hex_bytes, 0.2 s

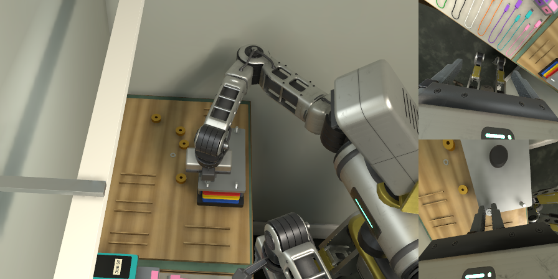R 43 1170 863, 1 97 23, 100 0 -4, 14. L 164 1028 487, 0 100 0, -31 0 95, 110. Base. Camera 2103, 3 76 65, 100 -4 0

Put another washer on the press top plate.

7EE7FE86E800800800E29800800800800800800000800800800
